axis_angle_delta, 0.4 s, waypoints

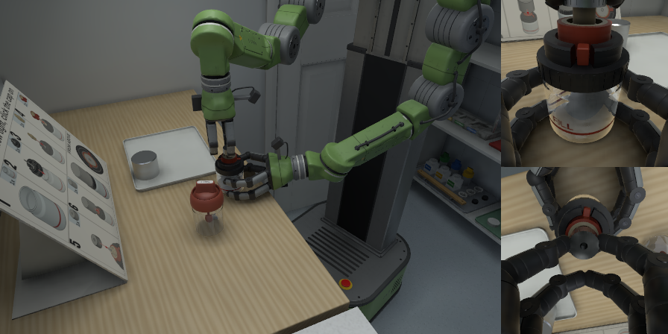R 529 -46 116, 0 0 -100, 53 85 0, 19, tips 18 -18 145, 18 18 146, -18 5 141, -18 -5 141. L 512 -37 30, 75 -64 -14, -65 -76 0, 57, tips 18 35 145, 18 -39 147, -18 -39 147, -18 35 145. Base. Camera 962 533 571, -55 -61 -58, -74 68 -1

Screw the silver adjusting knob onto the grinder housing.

right position: -1.3 -0.8 0.0; rotation: 0.00 0.01 -1.00 51.7; gripper: 0.4; thumb: 0.0 2.7 -1.4; index: 0.0 -4.0 -2.4; middle: 0.0 -2.6 -1.7; ring: 0.0 2.6 -1.7
left position: 0.0 0.1 0.0; rotation: -0.83 0.03 -0.55 0.3; gripper: 4.2; thumb: 0.0 -3.0 -1.0; index: 0.0 4.6 -1.8; middle: 0.0 4.7 -1.8; ring: 0.0 -4.4 -1.7
base: 0.0 0.0 0.0
